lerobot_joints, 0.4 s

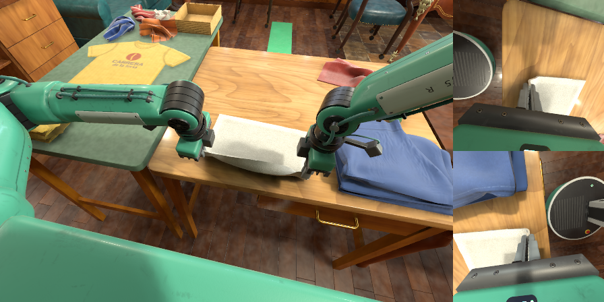R joints 133 15 -147 123 -63 38 162, 456 -127 828, -1 0 -100, -100 0 1, 4. L joints 79 46 -83 133 69 -93 172, 458 159 837, 24 0 -97, 97 -5 24, 3. Torso joints 510. Base. Head 12 52. Camera 128 17 1293, 60 13 -79, 21 -98 0
{"right_j1.pos": 133.3, "right_j2.pos": 15.3, "right_j3.pos": -147.0, "right_j4.pos": 122.9, "right_j5.pos": -63.1, "right_j6.pos": 37.9, "right_j7.pos": 162.2, "right_grip.pos": 3, "left_j1.pos": 78.7, "left_j2.pos": 46.1, "left_j3.pos": -82.9, "left_j4.pos": 132.5, "left_j5.pos": 69.3, "left_j6.pos": -93.4, "left_j7.pos": 171.8, "left_grip.pos": 3, "t1.pos": 509.6, "forward.pos": 0.0, "left.pos": 0.0, "turn_left.pos": 0.0, "pan.pos": 12.1, "tilt.pos": 51.9}

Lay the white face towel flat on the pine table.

{"right_j1.pos": 131.4, "right_j2.pos": 15.2, "right_j3.pos": -146.9, "right_j4.pos": 124.1, "right_j5.pos": -67.2, "right_j6.pos": 37.0, "right_j7.pos": 166.5, "right_grip.pos": 2, "left_j1.pos": 68.1, "left_j2.pos": 46.2, "left_j3.pos": -78.4, "left_j4.pos": 137.7, "left_j5.pos": 54.5, "left_j6.pos": -97.1, "left_j7.pos": 172.2, "left_grip.pos": 0, "t1.pos": 510.1, "forward.pos": -0.1, "left.pos": 0.1, "turn_left.pos": 0.0, "pan.pos": 12.1, "tilt.pos": 51.9}
